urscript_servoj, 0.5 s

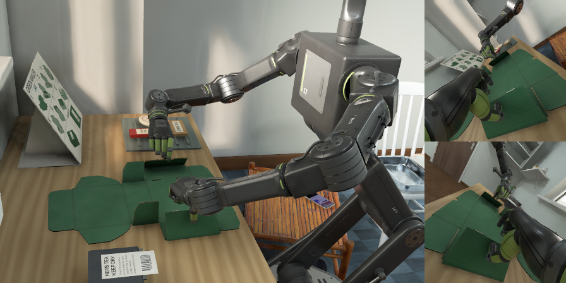R joints 42 34 -43 73 108 -72 -78, 495 -120 54, 0 40 -92, 0 92 40, 27, tips 16 18 106, 16 77 107, 6 44 75, -10 40 66, -21 39 60. L joints 78 50 -110 84 -16 39 78, 477 141 55, 5 -40 -92, -12 91 -40, 28, tips 16 -18 106, 16 -77 108, 6 -44 74, -10 -40 66, -22 -39 60. Torso joints 394. Base. Camera 699 1161 739, -24 -87 -42, -97 23 7
servoj([0.7285, 0.5998, -0.7423, 1.2709, 1.8876, -1.2549, -1.3676]) # right
rq_move(184) # right
set_thumb([0.016, 0.018, 0.106]) # right
set_index([0.016, 0.077, 0.107]) # right
set_middle([0.006, 0.044, 0.075]) # right
set_ring([-0.010, 0.040, 0.066]) # right
set_little([-0.021, 0.039, 0.060]) # right
servoj([1.3662, 0.8762, -1.9267, 1.4708, -0.2840, 0.6832, 1.3539]) # left
rq_move(181) # left
set_thumb([0.016, -0.018, 0.106]) # left
set_index([0.016, -0.077, 0.108]) # left
set_middle([0.006, -0.044, 0.074]) # left
set_ring([-0.010, -0.040, 0.066]) # left
set_little([-0.022, -0.039, 0.060]) # left
set_torso([0.394])
set_base([0.000, 0.000, 0.0000])

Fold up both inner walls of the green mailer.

servoj([0.6992, 0.5449, -0.7744, 1.2008, 1.9008, -1.2060, -1.4489]) # right
rq_move(178) # right
set_thumb([0.016, 0.015, 0.107]) # right
set_index([0.016, 0.077, 0.108]) # right
set_ring([-0.010, 0.040, 0.067]) # right
servoj([1.2595, 0.8066, -1.8802, 1.3992, -0.2520, 0.6594, 1.2742]) # left
rq_move(176) # left
set_thumb([0.017, -0.015, 0.106]) # left
set_ring([-0.010, -0.040, 0.065]) # left
set_little([-0.021, -0.039, 0.059]) # left
set_base([0.000, 0.000, -0.0001])
